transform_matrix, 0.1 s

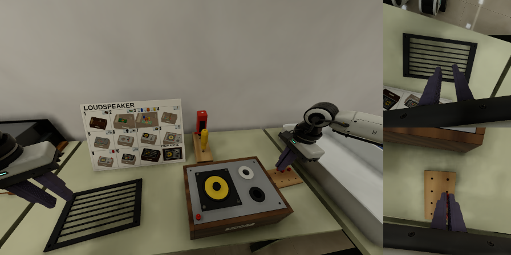R 385 -440 845, 0 0 -100, 100 -6 0, 4. L 360 299 950, 0 0 -100, -33 95 0, 24. Base. Camera 154 -17 1308, 76 -15 -63, -19 -98 0
right matrix: 0.064 0.998 0.005 0.385 0.998 -0.064 0.000 -0.440 0.000 0.005 -1.000 0.845; gripper: 0.004
left matrix: -0.945 -0.326 -0.001 0.360 -0.326 0.945 0.001 0.299 0.001 0.001 -1.000 0.950; gripper: 0.024
base: 0.000 0.000 0.000

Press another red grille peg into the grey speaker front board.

right matrix: 0.072 0.997 0.003 0.386 0.997 -0.072 -0.001 -0.430 0.000 0.003 -1.000 0.883; gripper: 0.000
